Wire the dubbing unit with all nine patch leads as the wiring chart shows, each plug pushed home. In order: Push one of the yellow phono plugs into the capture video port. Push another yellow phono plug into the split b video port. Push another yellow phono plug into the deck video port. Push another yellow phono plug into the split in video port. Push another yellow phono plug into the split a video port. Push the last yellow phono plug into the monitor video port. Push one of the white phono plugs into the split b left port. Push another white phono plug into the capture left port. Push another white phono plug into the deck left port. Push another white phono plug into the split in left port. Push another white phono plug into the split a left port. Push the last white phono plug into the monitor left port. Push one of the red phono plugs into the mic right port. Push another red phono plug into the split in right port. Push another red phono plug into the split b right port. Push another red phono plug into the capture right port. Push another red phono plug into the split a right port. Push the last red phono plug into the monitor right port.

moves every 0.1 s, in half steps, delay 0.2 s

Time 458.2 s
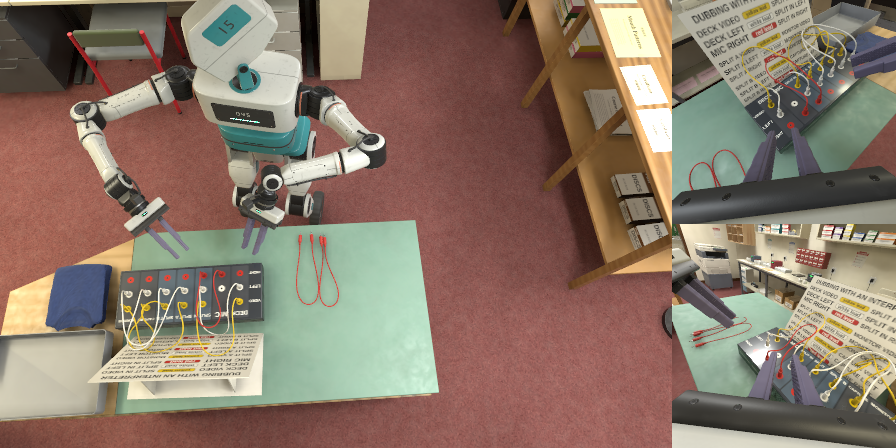C568 R392822360563549440431500428026e311796465 L448831367475583450410500544029e536774425

L560524525530484487500e503494505
L554522524530484487500e496492501
L550522525533486488500
L547522524534486490500
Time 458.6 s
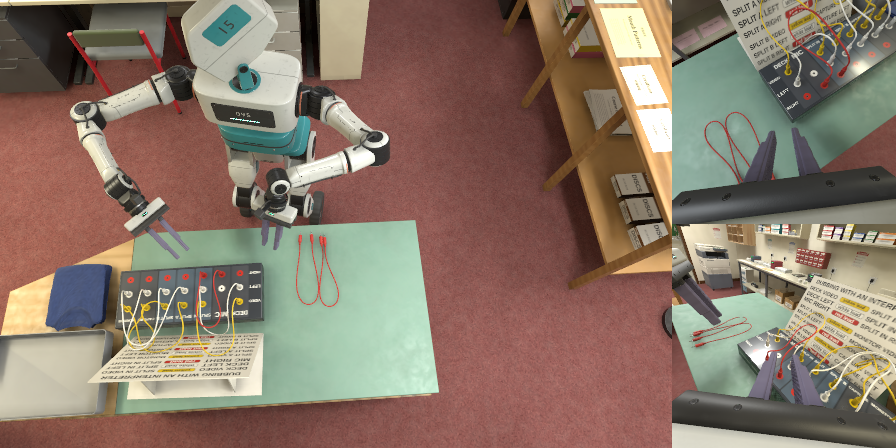C568 R392822360563549440431500428026e311796465 L460835372487593465406500534029e538773426

L547522524532486491500
L545520525532486491500
L545520525533486492500
L544520526533488492500
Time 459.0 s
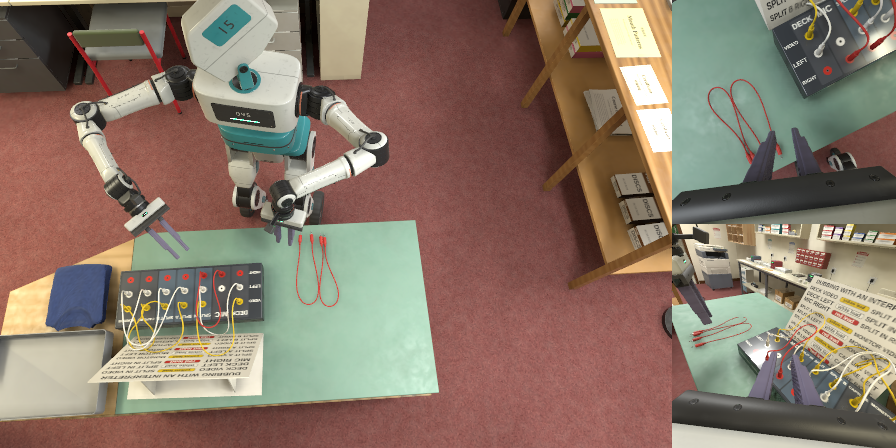C568 R392823360563549440431500428026e311796465 L471840378497599489403500523029e537775425

L544518526534488494500
L544516526533486495500
L543518525533486495500
L539520522534488497500
